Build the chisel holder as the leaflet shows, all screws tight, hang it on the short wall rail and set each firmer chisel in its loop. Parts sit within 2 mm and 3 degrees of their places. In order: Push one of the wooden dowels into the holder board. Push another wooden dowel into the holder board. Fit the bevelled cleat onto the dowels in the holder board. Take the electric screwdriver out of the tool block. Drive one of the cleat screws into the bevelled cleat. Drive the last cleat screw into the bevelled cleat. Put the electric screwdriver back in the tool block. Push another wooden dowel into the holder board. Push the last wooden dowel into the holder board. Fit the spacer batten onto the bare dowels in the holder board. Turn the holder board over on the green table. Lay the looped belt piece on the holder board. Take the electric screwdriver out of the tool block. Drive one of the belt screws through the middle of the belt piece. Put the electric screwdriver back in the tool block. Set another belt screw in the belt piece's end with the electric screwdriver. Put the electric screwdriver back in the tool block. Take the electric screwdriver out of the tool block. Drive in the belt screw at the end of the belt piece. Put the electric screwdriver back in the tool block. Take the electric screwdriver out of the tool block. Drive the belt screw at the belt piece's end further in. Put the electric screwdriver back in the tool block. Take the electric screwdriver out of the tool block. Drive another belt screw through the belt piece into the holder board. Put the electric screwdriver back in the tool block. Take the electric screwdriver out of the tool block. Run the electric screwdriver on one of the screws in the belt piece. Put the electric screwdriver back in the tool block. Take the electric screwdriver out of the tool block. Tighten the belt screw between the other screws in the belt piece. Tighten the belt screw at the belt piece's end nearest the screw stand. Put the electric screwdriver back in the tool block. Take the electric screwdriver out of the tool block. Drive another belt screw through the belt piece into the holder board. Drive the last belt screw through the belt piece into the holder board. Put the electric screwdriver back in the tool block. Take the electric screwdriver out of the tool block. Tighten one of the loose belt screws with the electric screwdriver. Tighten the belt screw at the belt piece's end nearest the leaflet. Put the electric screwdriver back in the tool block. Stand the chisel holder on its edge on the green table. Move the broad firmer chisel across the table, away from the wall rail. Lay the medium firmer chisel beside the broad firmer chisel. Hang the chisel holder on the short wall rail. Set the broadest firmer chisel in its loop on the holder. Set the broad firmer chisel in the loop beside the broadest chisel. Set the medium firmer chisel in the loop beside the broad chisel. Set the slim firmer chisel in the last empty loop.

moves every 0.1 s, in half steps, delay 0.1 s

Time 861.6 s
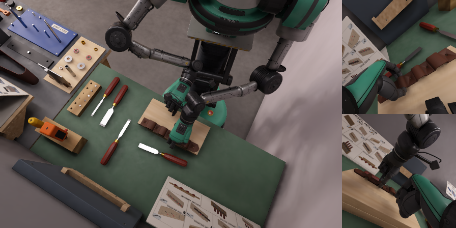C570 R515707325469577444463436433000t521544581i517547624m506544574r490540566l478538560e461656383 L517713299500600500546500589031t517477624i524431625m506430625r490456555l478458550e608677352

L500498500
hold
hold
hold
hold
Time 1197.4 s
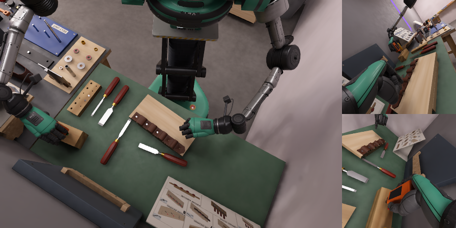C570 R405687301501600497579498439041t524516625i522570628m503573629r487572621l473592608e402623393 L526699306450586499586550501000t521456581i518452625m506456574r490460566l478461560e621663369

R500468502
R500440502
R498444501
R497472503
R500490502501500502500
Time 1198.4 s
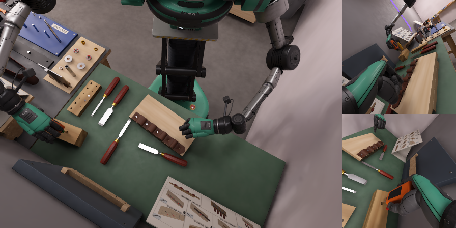C570 R405679301499600499579500439039t525516625i522569628m503571629r487572621l473592608e401621394 L526699306450586499586550501000t521456581i518452625m506456574r490460566l478461560e621663369

R519422506
R549426509500502500500
R583462515500504500500t499506500i500493499m500493498
R603488518500504500500t499507500i500494499m500492499
R604502520500504500500m500491498
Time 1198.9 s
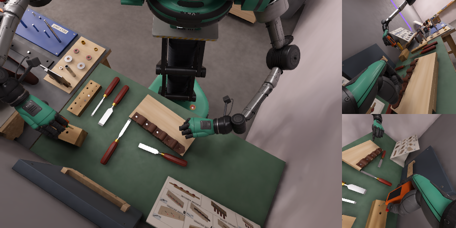C570 R417667303499600498578500438039t525514625i522567628m503568628r487572621l473592608e400618398 L526699306450586499586550501000t521456581i518452625m506456574r490460566l478461560e621663369

R605508518500504498500t499508499
R605508518500504498500m501491498
R605508518500504498500
R605508518498504500500e500496490
R605506518498504500500
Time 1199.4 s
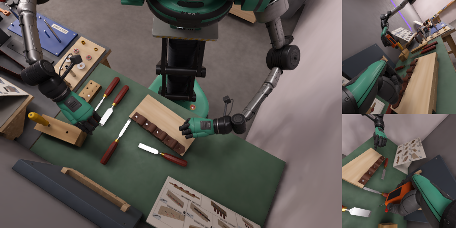C570 R445669307499600499576500435038t526513625i522566628m503566629r487572621l473592608e399618401 L526699306450586499586550501000t521456581i518452625m506456574r490460566l478461560e621663369

R605504518499504498500
R604506520500504498500
R603506518500504500500
R605506518498504500500
R603508518499504498500
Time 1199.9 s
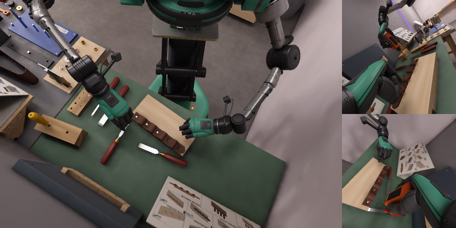C570 R472671311499600498573499432038t526513625i522566628m504566629r487572621l473592608e401619395 L526699306450586499586550501000t521456581i518452625m506456574r490460566l478461560e621663369

R581518515e516510457
R553526510500502500500
R525518506500502500500
L500498500
hold
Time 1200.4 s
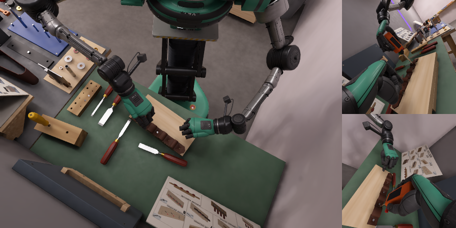C570 R488676314500600498572499430038t526513625i522566628m504566629r487572621l473592608e404622385 L526699306450586499586550501000t521456581i518452625m506456574r490460566l478461560e621663369

R500502502
hold
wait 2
R500508500491500494500
R500512500484500488500
R498512500488500489500
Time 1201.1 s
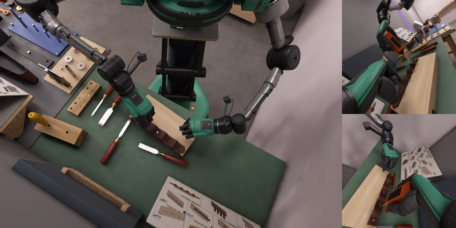C570 R488676314501600495572496430038t526512625i522565627m504565629r487572621l473592608e404622386 L526699306450586499586550501000t521456581i518452625m506456574r490460566l478461560e621663369

Rm500493498
hold
R502498500498500500500
Rm501492497
hold
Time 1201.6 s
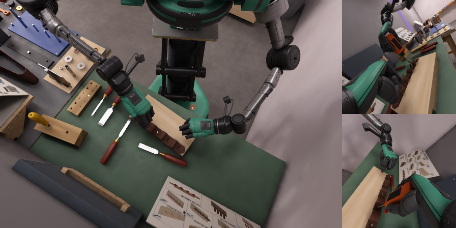C570 R488678314506599490571489431038t526511625i522565627m503563629r487572621l473592608e403623389 L526699306450586499586550501000t521456581i518452625m506456574r490460566l478461560e621663369

hold
hold
hold
R503496495
R506496491
R506498493
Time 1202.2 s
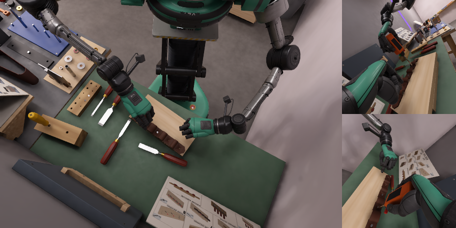C570 R488678313506599490571489431038t526511625i522564627m504563629r487572621l473592608e403623388 L526699306450586499586550501000t521456581i518452625m506456574r490460566l478461560e621663369

hold
hold
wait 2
R505498495
R508498492
R506498491
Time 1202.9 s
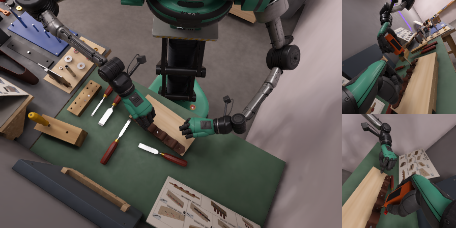C570 R489678312505599491571490431038t526509625i522564627m504562628r487572621l473592608e404623387 L526699306450586499586550501000t521456581i518452625m506456574r490460566l478461560e621663369

hold
hold
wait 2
R505500495
R508500492
hold
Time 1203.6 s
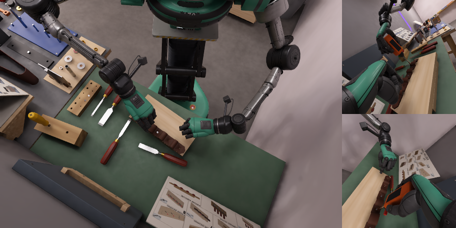C570 R490678311505599491571490431039t526508625i522563627m504561628r487572621l473592608e404623385 L526699306450586499586550501000t521456581i518452625m506456574r490460566l478461560e621663369

R503498495m500494498
Rm500493498
Rm500491497
hold
Rm501491497
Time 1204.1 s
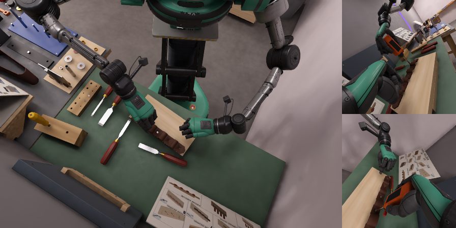C570 R490677311505599491571490430039t527507625i522563627m503559628r487572621l473592608e405624384 L526699306450586499586550501000t521456581i518452625m506456574r490460566l478461560e621663369

hold
hold
R500492498
R502484500
R502484500
Ri500498499
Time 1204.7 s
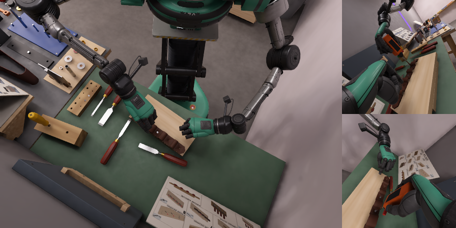C570 R490676310505599490571489431037t527508625i522562627m504559629r487572621l473592608e405623384 L526699306450586499586550501000t521456581i518452625m506456574r490460566l478461560e621663369

R500496500i500495499
Ri499494499
Ri499493499
Ri499493498
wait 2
R491498512497500497500
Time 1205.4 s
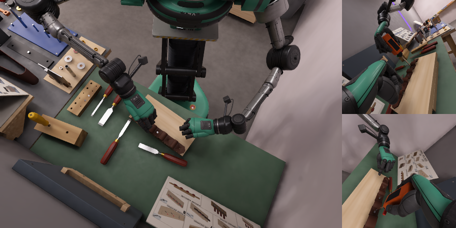C570 R491676310506599490571489431037t527508625i521561627m504559629r487572621l473592608e405623385 L526699306450586499586550501000t521456581i518452625m506456574r490460566l478461560e621663369

R485500521491500494500
R488500518
hold
hold
hold
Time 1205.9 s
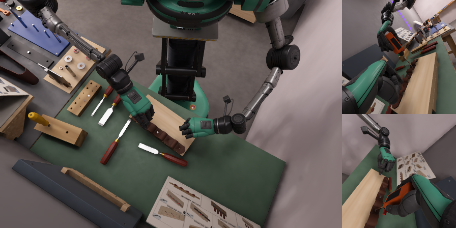C570 R488676313509599485571484431037t527508625i521561627m504559629r487572621l473592608e403623390 L526699306450586499586550501000t521456581i518452625m506456574r490460566l478461560e621663369

hold
hold
hold
hold
R502496500
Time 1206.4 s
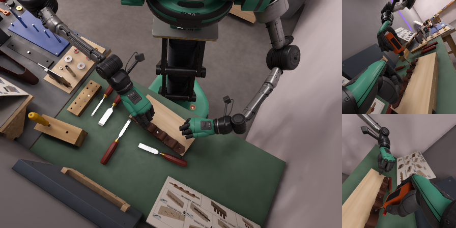C570 R489676313509599486571484431037t527508625i521561627m504559629r487572621l473592608e403623390 L526699306450586499586550501000t521456581i518452625m506456574r490460566l478461560e621663369

R502496499
hold
hold
hold
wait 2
R501500502 L497524520499500494500
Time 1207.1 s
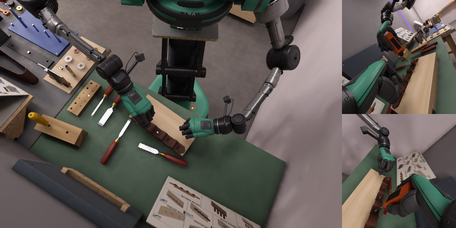C570 R489676313509599486571484431037t527508625i521561627m504559629r487572621l473592608e403623390 L526699306450586499586550501000t521456581i518452625m506456574r490460566l478461560e621663369

R501504502 L493548539501500488500
R501506502 L492558552501500486500
R500504502 L493554548499500487500
R500504502 L495542532500500492500
R500506502 L499526512
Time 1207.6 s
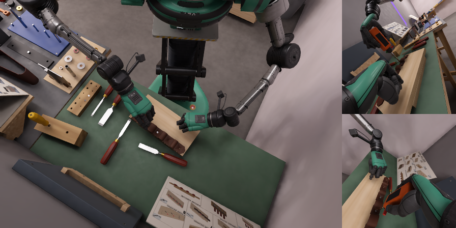C570 R489677313509599486571484431037t527508625i521561627m504559629r487572621l473592608e403623390 L525711316458591499591542501000t521456581i518452625m506456574r490460566l478461560e623665373

R500508500 L500512500
R500510502
hold
hold
hold
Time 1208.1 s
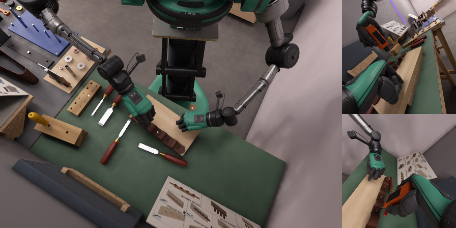C570 R489677313509599486571484432037t525508625i521560627m504559629r487572621l473592608e403623390 L525714316459591500591541502000t521456581i518452625m506456574r490460566l478461560e622666373

hold
R496510499 L500506502
R498516501502502500500 L499512504
R497520503
R498526501i500494498
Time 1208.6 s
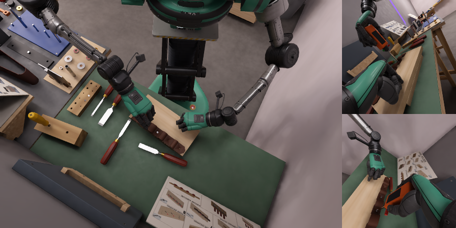C570 R489677313509599486571484431034t524510625i521560626m504559629r487572621l472592608e403623390 L524714317459591499591541502000t521456581i518452625m506456574r490460566l478461560e622666374

R496532499502500499500i500493498m500489496
R494534499
R494534499502502499500i499492498
Ri499491498m501488496
hold
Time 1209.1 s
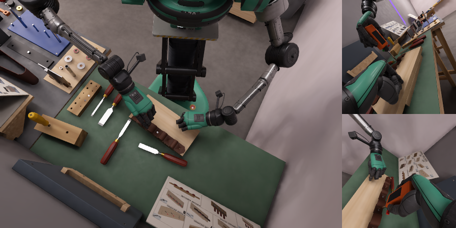C570 R489678315508599488571485431034t524512625i521561626m504560629r487572621l472592608e403624389 L525714317459591499591541501000t521456581i518452625m506456574r490460566l478461560e622666374

R495530495
Ri499490497
hold
R496522493
R496514491496500499500i499489498
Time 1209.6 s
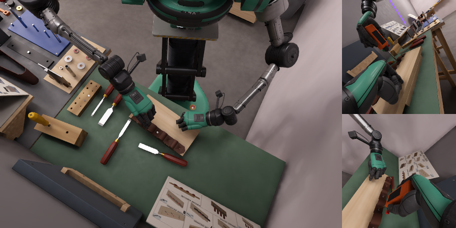C570 R489679315508599488571486431033t524512625i521561626m505560630r487572621l472592608e403624389 L525714317459591499591541501000t521456581i518452625m506456574r490460566l478461560e622666374

R496508489 L499500494
R496506491 L499494494
hold
R499506498t500512499
R498504501499502498500
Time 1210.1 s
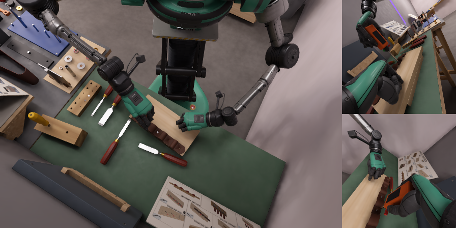C570 R489678313508599487571485432032t524510625i521557627m505557629r487572621l473592608e403624389 L524714316459591500591541502000t521456581i518452625m506456574r490460566l478461560e622666374

hold
Rm500491496
Ri500492497
hold
L500500498
hold
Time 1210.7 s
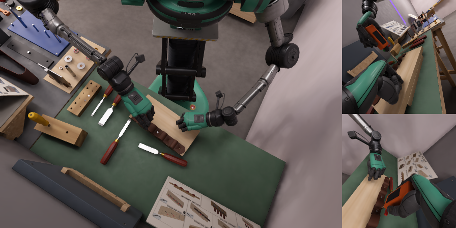C570 R489678313509599486571484432037t523508624i521560627m504560630r487572621l473592608e403623390 L525713316459591500591541502000t521456581i518452625m506456574r490460566l478461560e622666374

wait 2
R499500498 L500492500
R499496498 L501480496
R499488498 L505462479499500506500
R500480500 L507450461500500510500e498488483
R500482500 L511442451501500515500e493488478
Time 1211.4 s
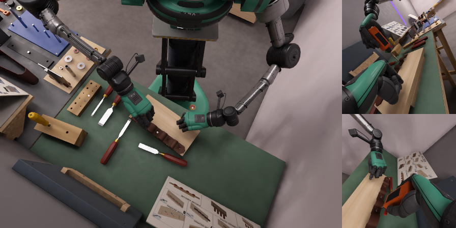C570 R489677313509599486571484431037t525507624i521560627m504559630r487572621l473592608e403623390 L525709314458591499591542501000t521456581i518452625m506456574r490460566l478461560e623665373

L511446453499500514500
L507466471
hold
hold
hold
